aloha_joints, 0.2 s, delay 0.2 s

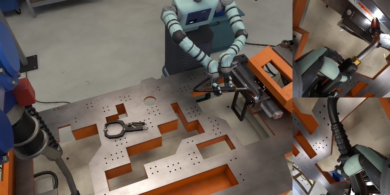R joints 109 34 -116 74 56 -48 -75, 755 -103 117, 99 11 -9, -7 -14 -99, 3, tips 13 28 101, 18 50 102, 4 38 102. L joints 82 18 -56 63 56 -76 -107, 731 -16 113, 95 -19 -26, 26 -1 96, 41, tips 13 -11 105, 18 -64 105, 4 -65 106. Torso joints 122. Base. Camera 1758 -837 1435, -65 15 -75, 29 95 -6
[1.440, 0.321, -0.982, 1.101, 0.971, -1.324, -1.863, 0.51, 0.013, -0.011, 0.105, 0.018, -0.064, 0.105, 0.004, -0.065, 0.106, 1.898, 0.599, -2.023, 1.295, 0.971, -0.844, -1.302, 0.04, 0.013, 0.028, 0.101, 0.018, 0.050, 0.102, 0.004, 0.038, 0.102, 0.122, 0.000, 0.000, 0.000]

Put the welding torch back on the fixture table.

[1.444, 0.316, -0.982, 1.084, 0.972, -1.311, -1.874, 0.32, 0.015, -0.029, 0.102, 0.018, -0.054, 0.103, 0.004, -0.058, 0.104, 1.899, 0.605, -2.026, 1.285, 0.967, -0.808, -1.340, 0.00, 0.013, 0.053, 0.090, 0.018, 0.049, 0.102, 0.007, 0.016, 0.086, 0.122, 0.000, 0.000, 0.000]
